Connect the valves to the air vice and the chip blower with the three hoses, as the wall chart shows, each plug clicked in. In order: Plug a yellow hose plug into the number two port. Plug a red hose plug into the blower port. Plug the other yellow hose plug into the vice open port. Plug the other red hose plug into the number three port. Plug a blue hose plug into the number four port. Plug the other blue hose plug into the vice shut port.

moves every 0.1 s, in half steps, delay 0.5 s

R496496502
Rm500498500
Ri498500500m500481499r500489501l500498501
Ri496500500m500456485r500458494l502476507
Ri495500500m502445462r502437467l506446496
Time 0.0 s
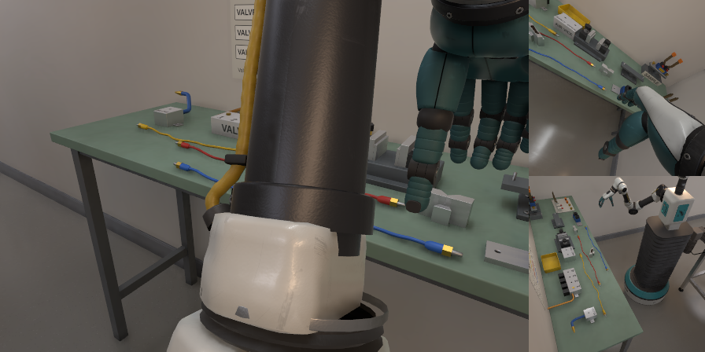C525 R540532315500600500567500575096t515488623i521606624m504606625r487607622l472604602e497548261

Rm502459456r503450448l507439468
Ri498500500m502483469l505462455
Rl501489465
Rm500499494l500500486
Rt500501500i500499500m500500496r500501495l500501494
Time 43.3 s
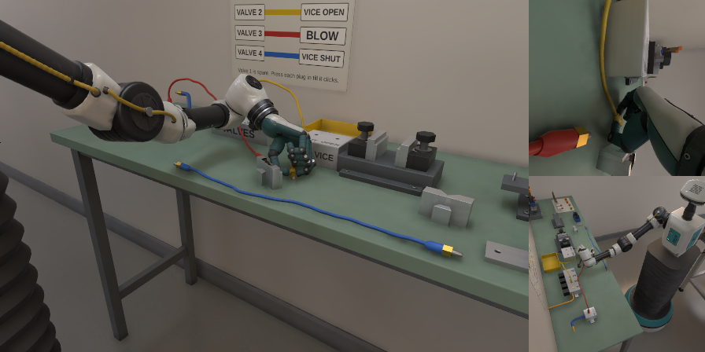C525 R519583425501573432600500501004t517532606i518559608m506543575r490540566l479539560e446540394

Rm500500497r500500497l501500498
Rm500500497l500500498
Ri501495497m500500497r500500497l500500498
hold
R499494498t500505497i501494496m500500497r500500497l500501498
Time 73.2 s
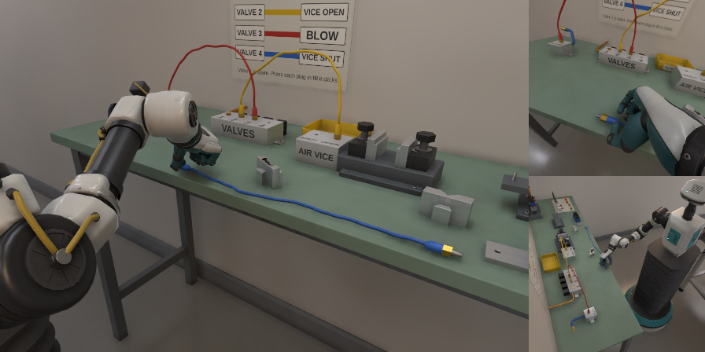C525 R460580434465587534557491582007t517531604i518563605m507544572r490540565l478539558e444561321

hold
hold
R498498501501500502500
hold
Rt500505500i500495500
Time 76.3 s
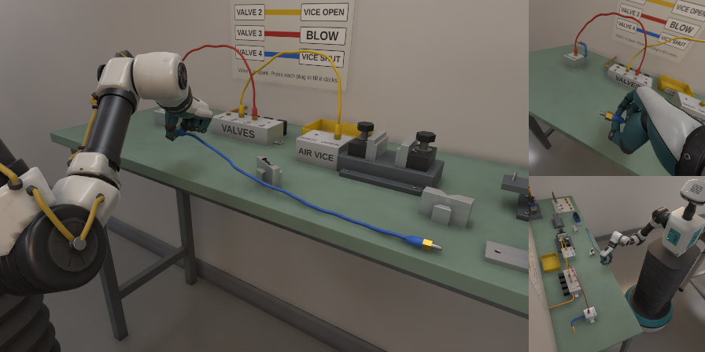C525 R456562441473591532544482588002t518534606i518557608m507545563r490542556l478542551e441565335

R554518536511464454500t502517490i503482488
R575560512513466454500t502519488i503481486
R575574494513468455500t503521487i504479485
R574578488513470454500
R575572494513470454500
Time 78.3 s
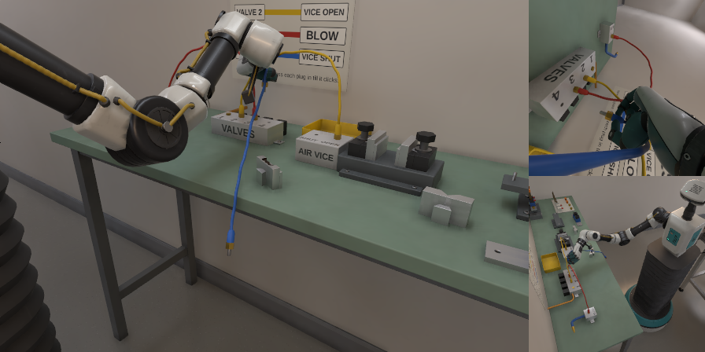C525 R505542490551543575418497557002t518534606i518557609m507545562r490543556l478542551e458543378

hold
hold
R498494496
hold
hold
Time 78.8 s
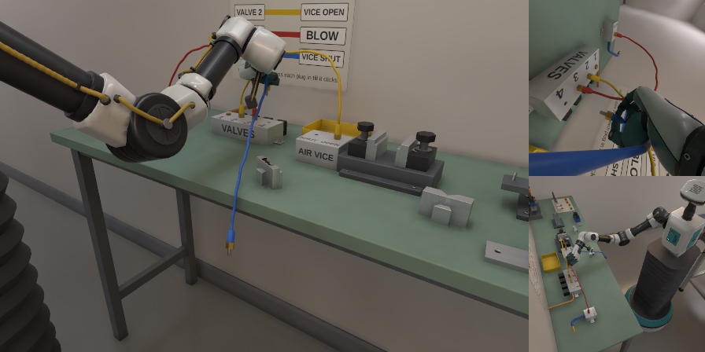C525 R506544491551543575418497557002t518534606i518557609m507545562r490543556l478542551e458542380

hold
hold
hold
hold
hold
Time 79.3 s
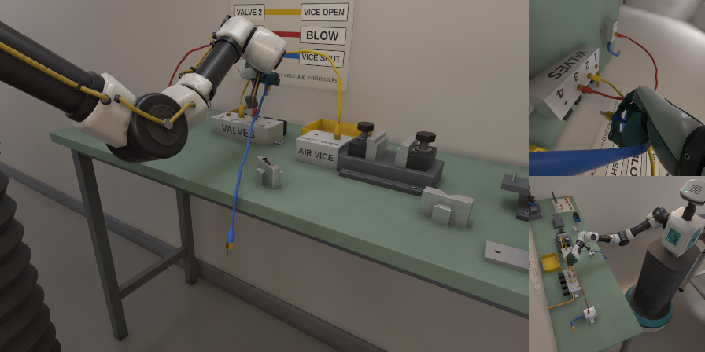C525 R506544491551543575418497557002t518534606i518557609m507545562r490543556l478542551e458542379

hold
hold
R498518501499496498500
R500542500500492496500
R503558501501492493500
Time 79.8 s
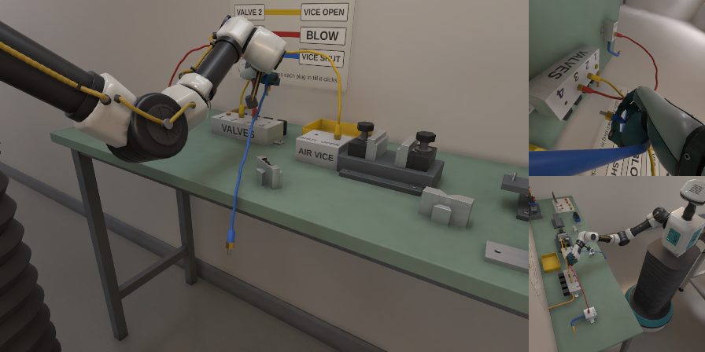C525 R506544491551543575418497557002t518534606i518557609m507545562r490543556l478542551e458542379

R503558501501492493500
R498546501500494496500
R497534499500496496500
R497522499
R499512498
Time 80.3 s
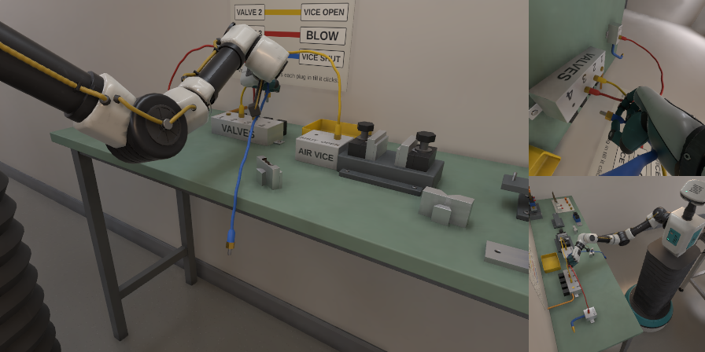C525 R506550491549542576416499555002t518534606i518557609m507545562r490543556l478542551e458542379

R497502499
hold
hold
hold
hold
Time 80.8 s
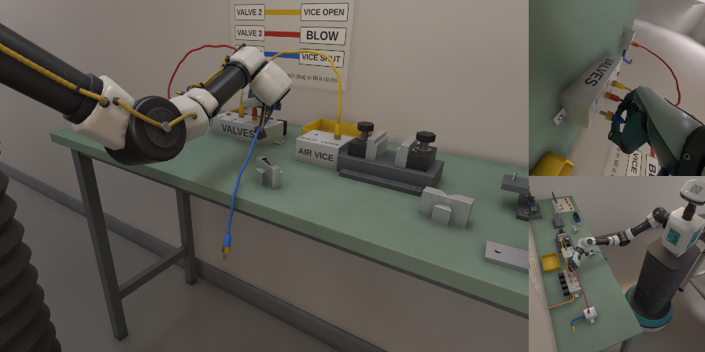C525 R507561492548540578414501551002t518534606i518557609m507545562r490543556l478542551e457543379

hold
R496494497
hold
hold
hold
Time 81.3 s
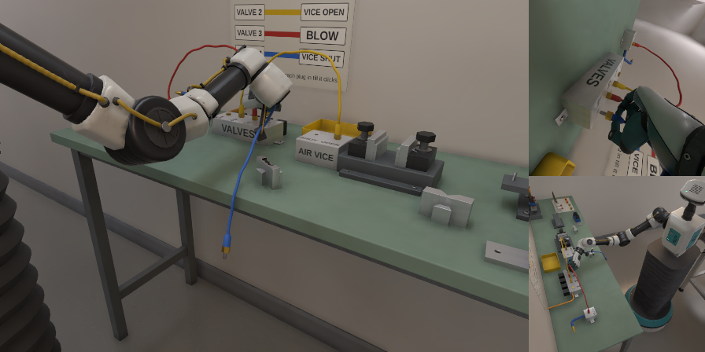C525 R507561492548540578414502551002t518534606i518557609m507545562r490543556l478542551e457543379

hold
hold
hold
R497500499
R497504499
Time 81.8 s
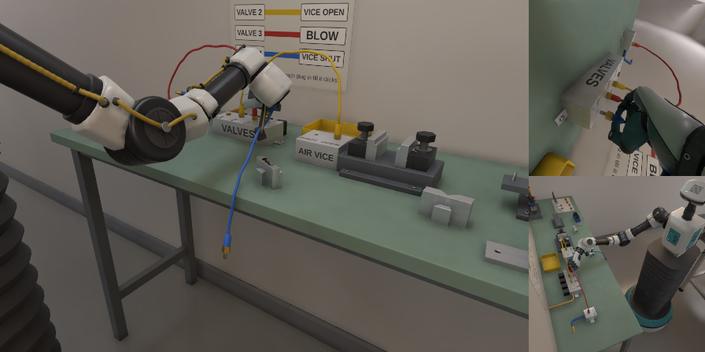C525 R507561491548540578414502551002t518534606i518557609m507545562r490543556l478542551e457543379

R497506499
R497504499
R497504499
R497502499
R496502497
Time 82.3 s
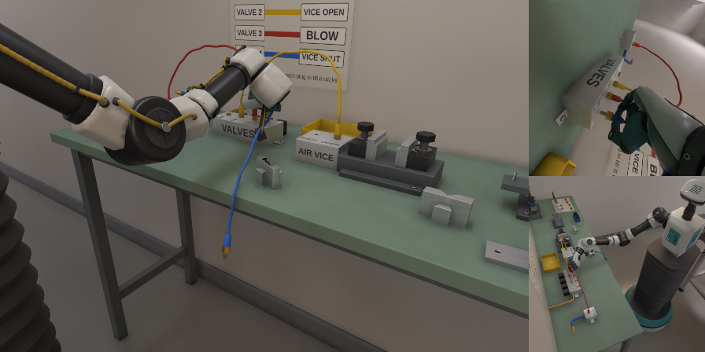C525 R507562491548540578414502551002t518534606i518557609m507545562r490543556l478542551e457543379

hold
hold
hold
hold
R499504498489500510500t503524485i506477483
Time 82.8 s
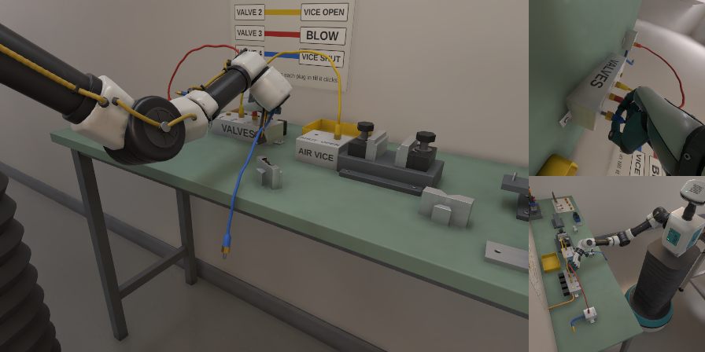C525 R507563492548540578414502551002t518534606i518557609m507545562r490543556l478542551e457543379

R499508498482500518500t503524484i506477482
R500512496492498520500
R501516493506498517500
R504522489512500514500
R503526492509502513500
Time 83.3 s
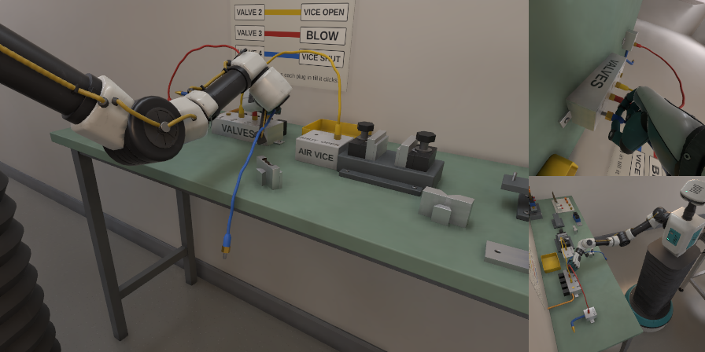C525 R507563492547540578414501551002t518534606i518557609m507545562r490543556l478542551e457543379

R501534493
R499544494500500504500
R500548496
R500550496
hold
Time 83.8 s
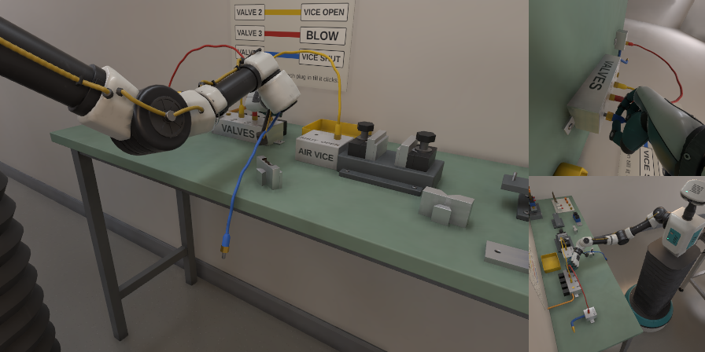C525 R507565491540546579415488551001t516535606i518557609m507545562r490543556l478542551e460540381

hold
R500524496492500497500
R498508496490500494500
R499500498492500493500
R497492499494500492500
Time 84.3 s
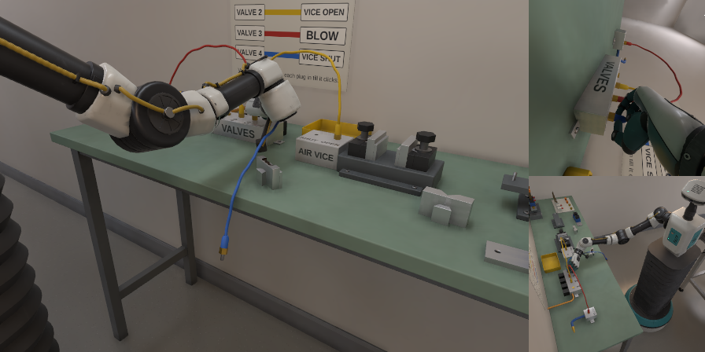C525 R507567491540545580415485550001t514536605i518558609m507545562r490543556l478542551e460539381

R496490497
R498490496
hold
hold
hold
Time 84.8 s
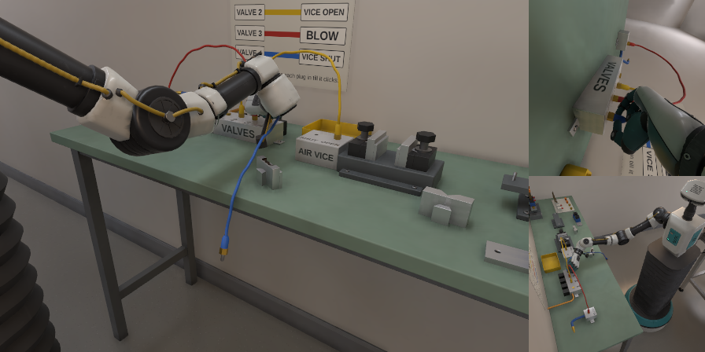C525 R507567491541547578415490551001t515536606i518558609m507545562r490543556l478542551e459540381

hold
R498492496
hold
hold
hold
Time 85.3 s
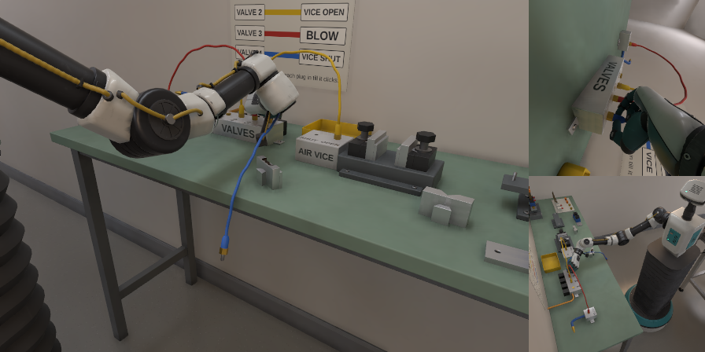C525 R507566491542547577414492551001t516536606i518558609m507545562r490543556l478542551e459541380

hold
hold
hold
hold
Rt504523484
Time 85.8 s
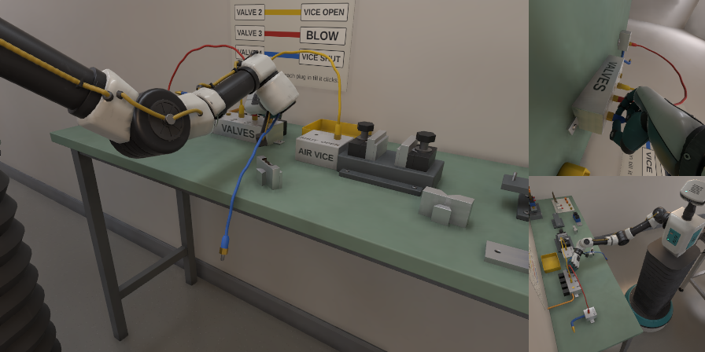C525 R507566491542547577414492551001t516536606i518558609m507545562r490543556l478542551e459541380

hold
Rt502514492i503485491
R498494496t500501499i500498499
R498496496t500498500i500502500
R499498498t500495501i499504500
Rt500492500i499509499m500499502r500499502l500499501
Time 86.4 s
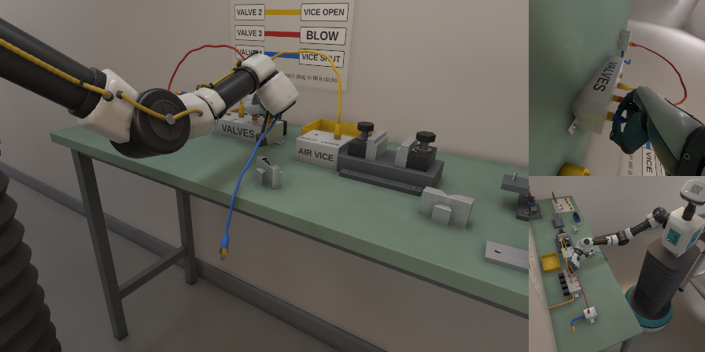C525 R507566491542547577414492551001t516536606i518558609m507545562r490543556l478542551e459541380

R497498499t499482501i497521497m500499506r500498504l500499503
R494494492t498482509i497524507m500500507r500497505l500499504
R486486480t498485509i498515508m499500506r500499506l501498506
R475474463t500492506i500509508m499500505
R465462439t499495503i500504504m500499504r500500504l501500502
R461456426498502501500i500501502m500499503l500500502
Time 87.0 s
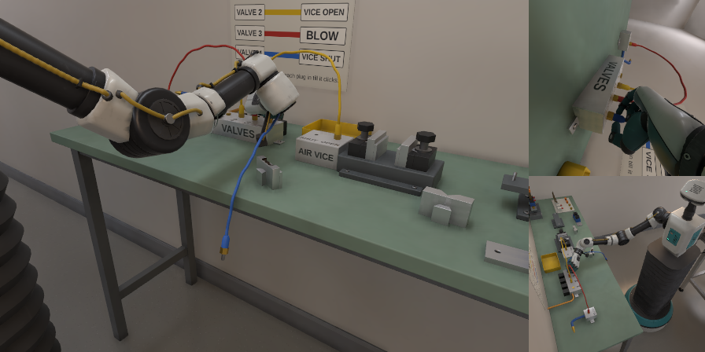C525 R507566491542547577414492551009t516530607i518563609m507545563r490543556l478542551e459541381

R459454427490506512500t501499501i500499500r500500502
R462458436481512521500t501500500m500500501
R468462445476518528500t501500500
R471468450473522531500
R473470451472526534500
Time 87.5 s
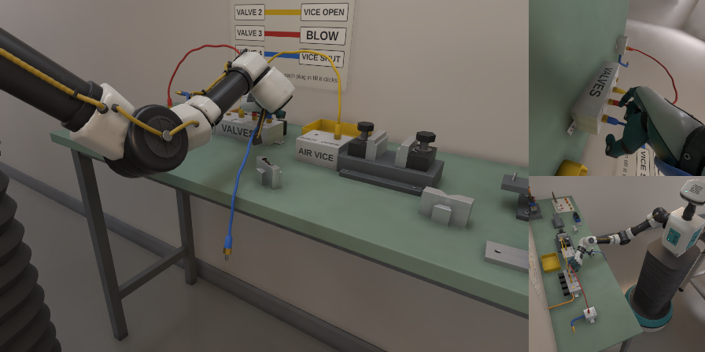C525 R504563484542547577415492551041t515510616i515586618m506544572r490541564l478540558e459547371

R475470450470530535500
R476474447470536535500
R478478446472540534500
R479486445475542535500
R484490445478544531500
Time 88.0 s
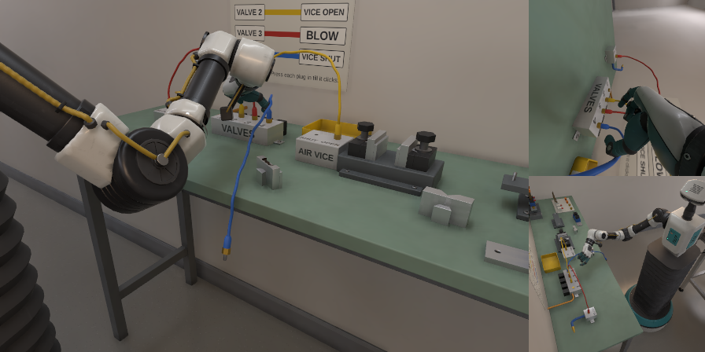C525 R495554467540566563423487563041t515509617i515585618m506544574r490541566l478540559e462550356

R487496446479546530500
R488498448483550529500
R489500447484552526500
R492504448487552524500
R493506450491552522500
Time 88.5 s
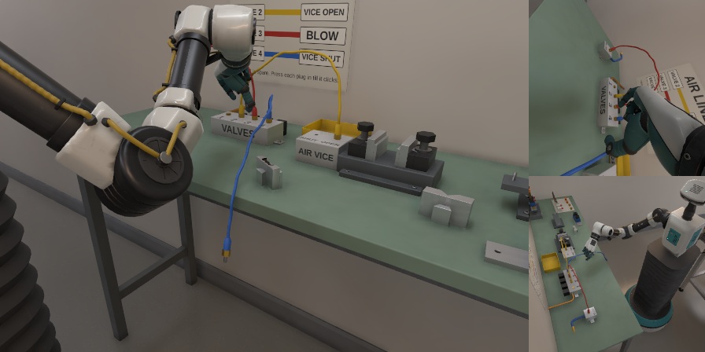C525 R489550453531589532452485587041t515509617i515585618m506544574r490541566l478540559e465548352

R493506450493554521500
R495508449494556519500
R496510451497556517500
R496512451499556516500
R494512452501556515500
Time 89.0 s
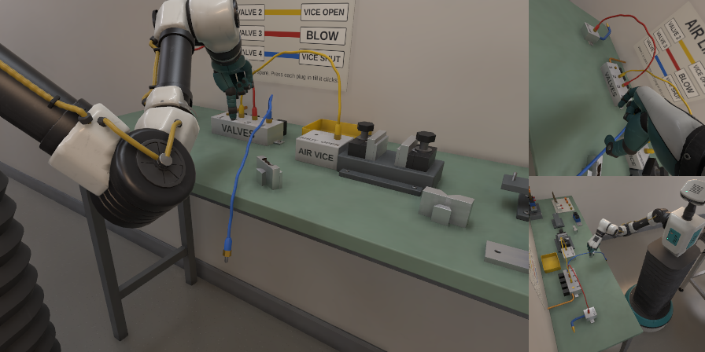C525 R486551438516598508497492600041t515509617i515585618m506544574r490541566l478540559e467547344

R493514454504556513500
R493518454505556511500
R493520454507556510500
R491522455509556509500
R489524456511558508500
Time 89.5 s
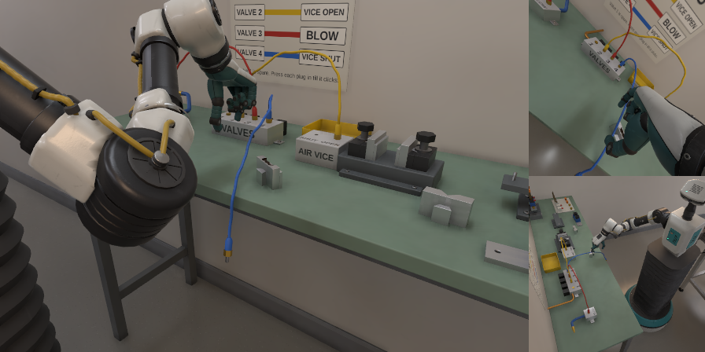C525 R485554424501600501546499589041t515509617i515585618m506544574r490541566l478540559e471543331

R488528459511558508500
R488530459512556505500
R488534459513558503500
R487536460514558502500
R483540462515556499500
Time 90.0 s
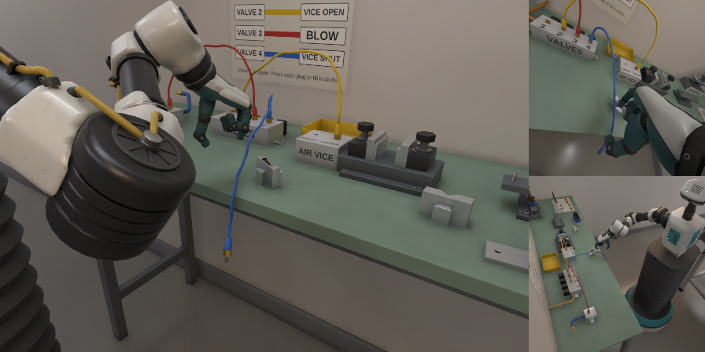C525 R483559412493599509583501556041t515509617i515585618m506544574r490541566l478540559e473536317

R483542462516556496500
R483544462518554496500
R481548462520554495500
R482552464519550493500
R483550466513534494500
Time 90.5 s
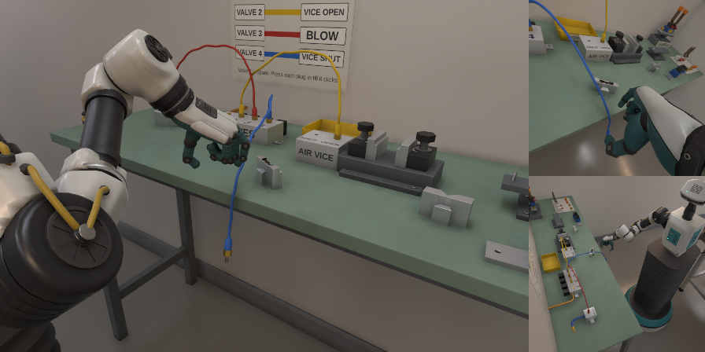C525 R481567402497597524600502507041t515509617i515585618m506544574r490541566l478540559e452555316

R486544471506518495500
R492524484
hold
hold
R497498504
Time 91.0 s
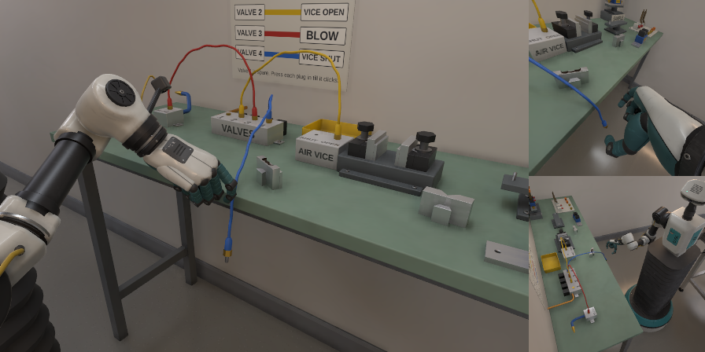C525 R478579392515592537592501461041t515509617i515585618m506544574r490541566l478540559e421567315

Rt500501499i500498498
R505514506500496500500t501511489i501488490
R516534514502492499500
R525552519503490496500t501509492i501491494
R529560522504490496500t501506498i501493499
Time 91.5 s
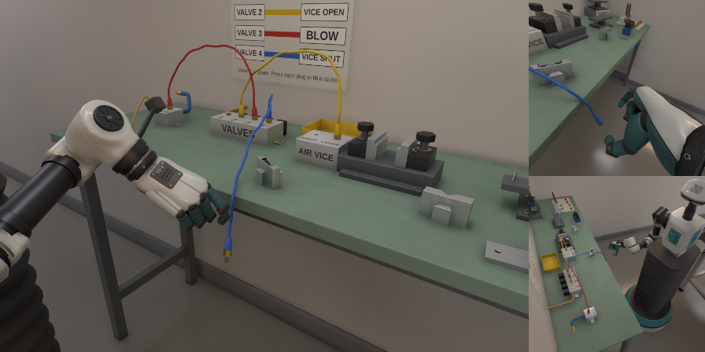C525 R476585388521590538588500453041t515509617i515585618m506544574r490541566l478540559e414566311

R524558521504490496500t501503500
R519550520503490496500
R513540518503494496500t500501500
R513532516t500503500
R510526515
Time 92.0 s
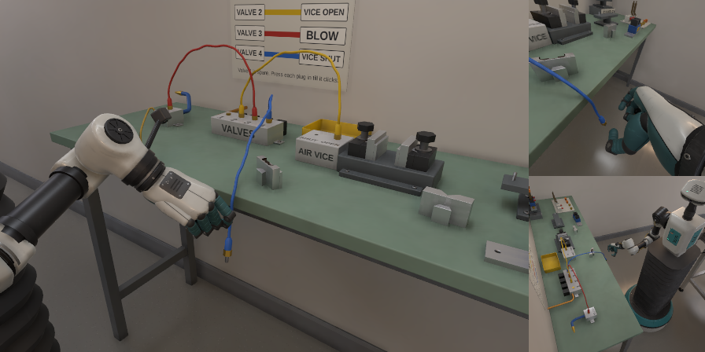C525 R479592390520589540590499457024t516520607i516573608m506544574r490541566l478540559e417565309

R506522513t500501499i501497499
R503516510i500499500
R501508506t500502499i500497499
R500504504t501502500i500501500
Ri500501500
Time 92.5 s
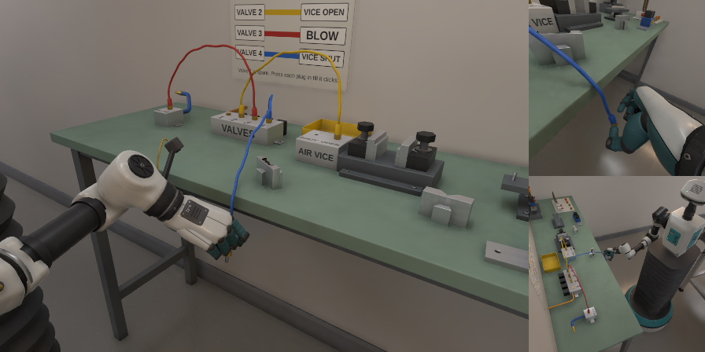C525 R485605395519588544593498463017t517524607i517568608m506544574r490541566l478540559e419565310

hold
hold
hold
hold
hold
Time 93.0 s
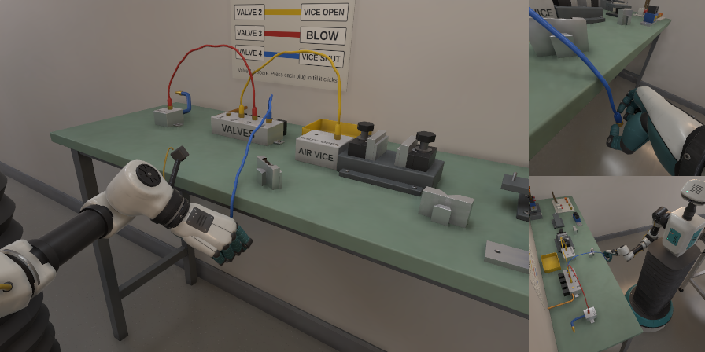C525 R486609397520588544593498463013t517527606i517566608m506544574r490541566l478540559e419566312

R499498503
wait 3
Rt500504500i501495500
hold
Rt500504500i501495500
Ri500495500
Rt500502500i500495500
Rt500502500i500495500
Ri500497500
Rt500502498i501496497
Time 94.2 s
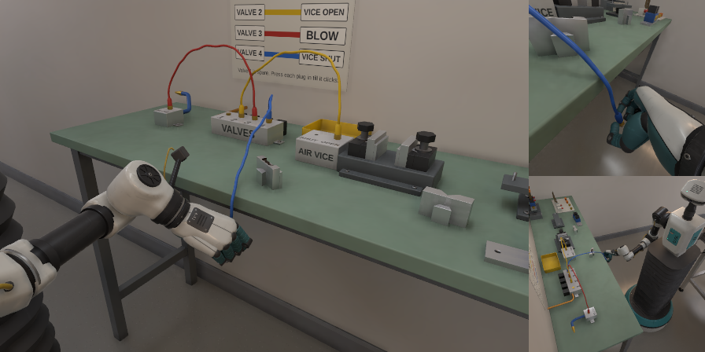C525 R486609397520588544593498463008t518530606i518563608m506544574r490541566l478540559e419567313

Rt501508496i502492495m500500497r500500497l501500498
Rt502513493i503488492
Rt501512494m500500497r500500497l501501497
Rt501513495i500487493m500500497r500500497
Rt502511496m500500497l500500498
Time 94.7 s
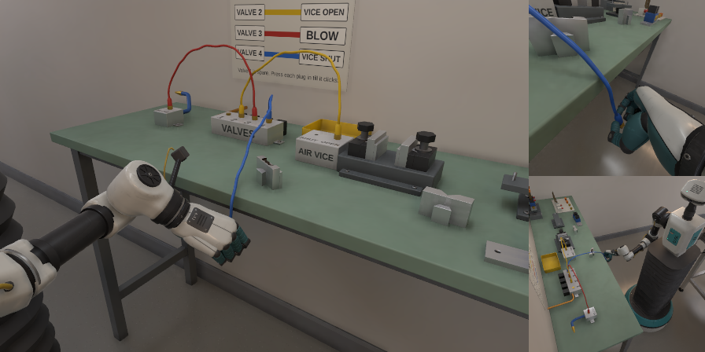C525 R486609397520588544593498463004t518532607i518558609m506544574r490541566l478540559e419567313

Rt501507498i497493497m500500497r500500497l500500498
Rt501508497i500491496m500500497l500500498
Rt501509496i501491495m500500497r500501497l500501498
Rt501510495i502490494m500500497l500501498
Rt501511494i502489493m500501498r500501498l500501498
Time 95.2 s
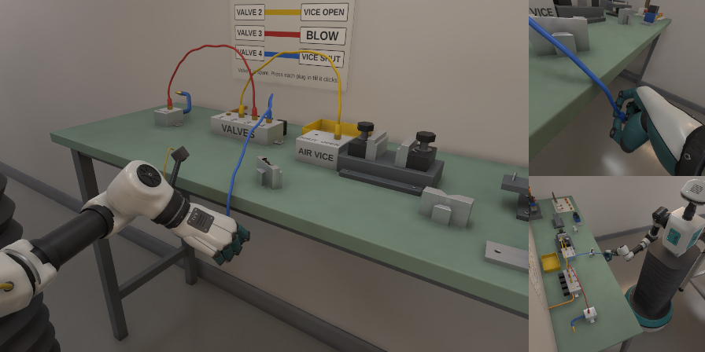C525 R486609397519588544593498463000t518539603i522552606m506544568r490541562l479540556e419567313

Rr500501498l500501498
Rt501512494
Ri502489493
Rt501509495i501492494m500499501r500500501l501499501
Rt500499499i499503498m500498504r500498503l500500503
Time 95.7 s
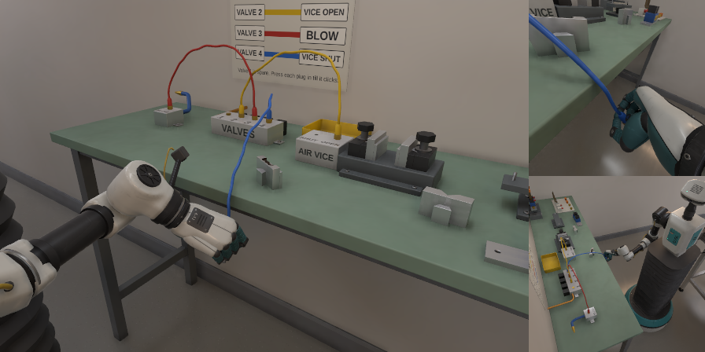C525 R486609397520588544593498463000t518540605i520551607m506545563r490541558l478541552e419567313

Rt500491501i499513500m500497508r500500505l501498507
Rt499488503i497515501m500499507r500499505l500499504
Rt500489503i498512500m500500506
Rt500495500i499507499m500500505r500500502l500500502
Ri499503499m500501505r500500502
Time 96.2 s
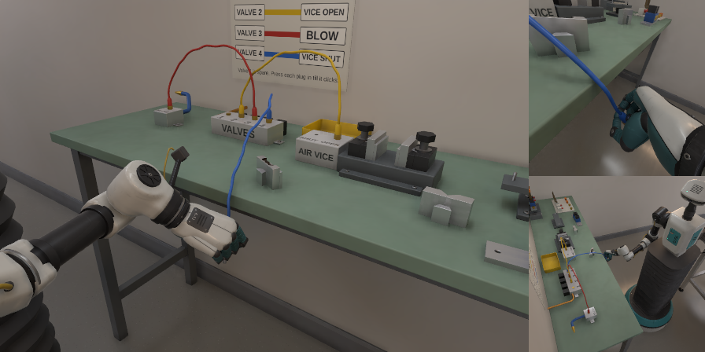C525 R486609397520588544593498463000t518540606i520551607m506545563r490542557l478541552e419567313

Ri500501499m500501506
Ri500499498m499502506r500500502l500499501
Ri500497498r500500502
R500498500i500495498
R501498497i500494498l501500501
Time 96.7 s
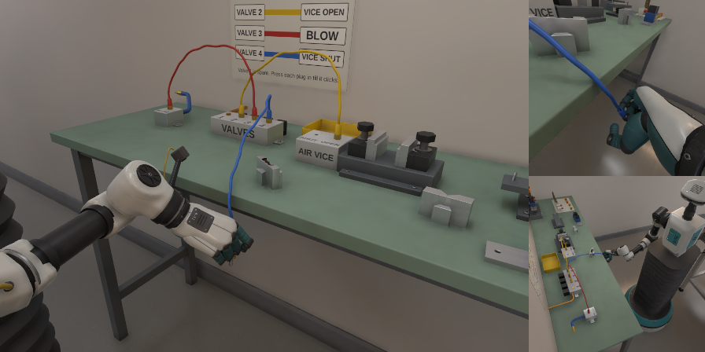C525 R486609397520588544593498463013t517528607i517569608m506543572r490541563l478540557e419567313

Ri501493497
R501496497i501493497
R499496498i501492497m500502502
hold
Ri501493497
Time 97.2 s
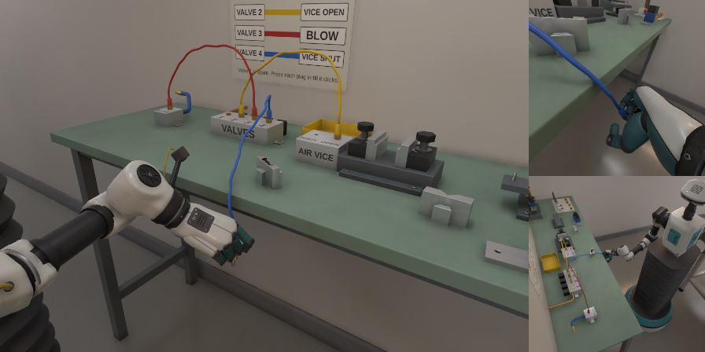C525 R486609397520588544593498463015t518528607i517571609m506543575r490540566l478539559e419567312

Rm501501502
Ri500494497
hold
Ri500496497
hold
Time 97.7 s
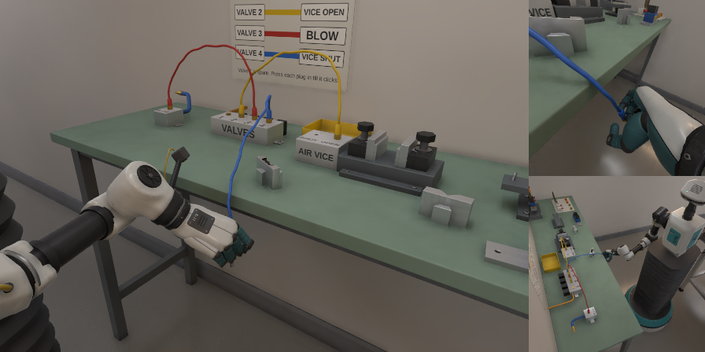C525 R486609396519588544593498463012t518528607i517567608m506544575r490540566l479539560e420566311

Rt499492502i499504497
Rt498489501i498509497m499501503
Ri498510497
Rt499496499i498507500m499500500
Rt500499499i499503502m500499498
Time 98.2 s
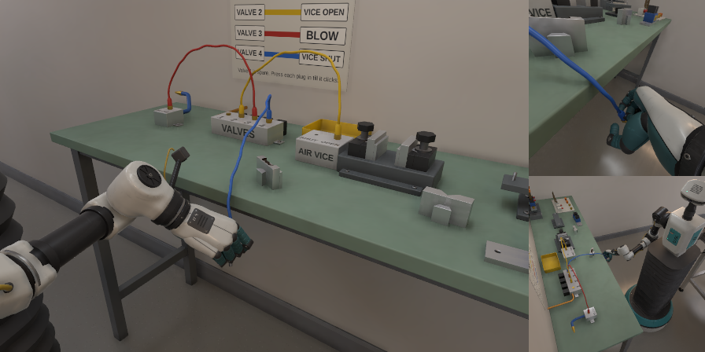C525 R486609396520588544593498463012t517528607i517565608m507544574r490540566l479539560e420566311

hold
hold
Rm500500499
hold
hold
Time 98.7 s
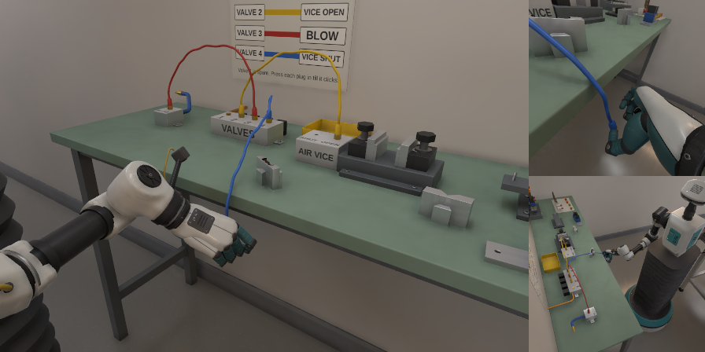C525 R486609396520588544593498463028t516517607i516576606m506544576r490540566l479539560e420566312

hold
hold
hold
hold
hold
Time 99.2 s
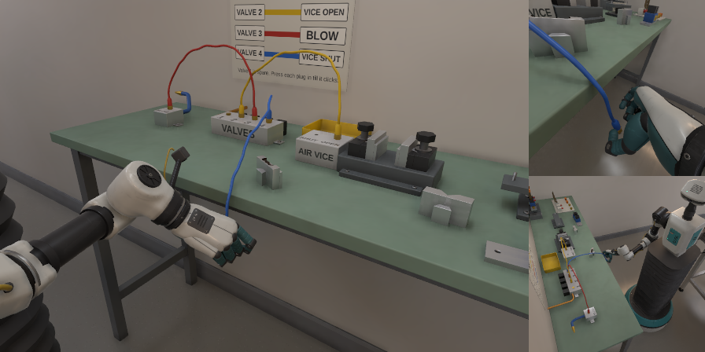C525 R486609396520588544593498463028t516517607i516576607m506544574r490540566l479539560e420566312

hold
R496500502t501510500i501491501
R493500504t500503500i500498500
R490502503t501506498i501495498m500500498r500500498l500500498
R490502503t501505500i501495500m500499500r499500500l500499500
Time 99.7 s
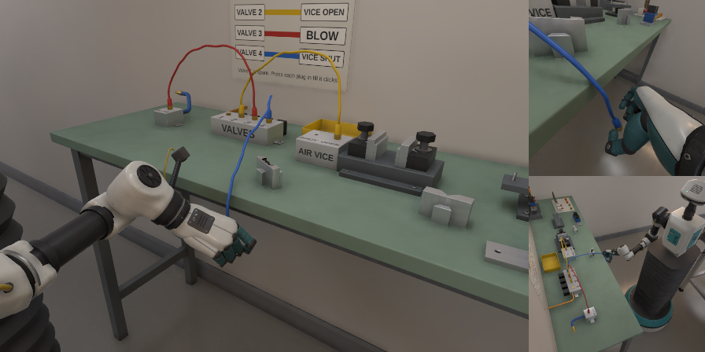C525 R486609396520588544593498463028t516517607i516576607m506544574r490540566l479539560e420566312

Rt501504500i501496501m500500501
R496498502t500501500i500496501m500500501r500500501l500500501
Rt500501500
hold
Rt500503499i501495498m500500499r500500499l500500499
